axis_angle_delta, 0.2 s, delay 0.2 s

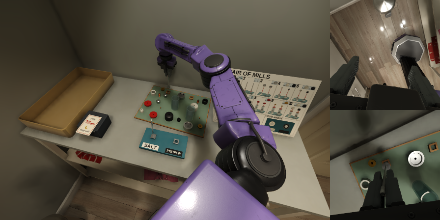R 620 -564 165, 6 -20 -98, -95 -31 0, 9. L 363 434 458, 0 0 -100, 0 -100 0, 94. Base. Head -43 50. Camera 106 -53 682, 47 -45 -76, -69 -73 0

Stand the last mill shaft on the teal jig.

right position: 0.1 0.0 0.6; rotation: 0.26 0.83 -0.49 0.1; gripper: 0.0
left position: 0.0 0.0 0.0
base: 0.0 0.0 0.0
